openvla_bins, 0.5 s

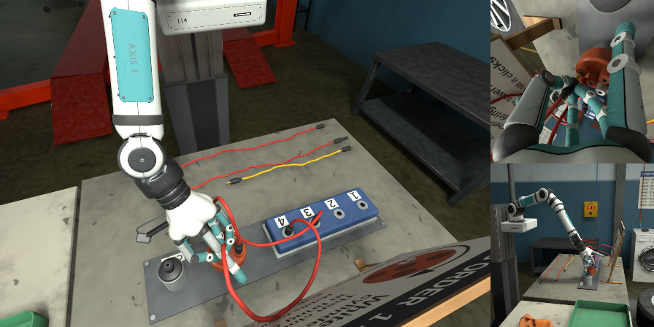R -55 183 500, 47 78 41, 55 -62 56, 11, tips 0 -14 145, 95 -31 143, 6 10 144, -8 13 146, -95 -31 143. Base. Camera 637, 2 -66 -75

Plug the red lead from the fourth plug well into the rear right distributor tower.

128 129 129 127 122 128 1 128 128 128 128 128 128 128 128 128 128 128 128 128 128 128 128 128 128
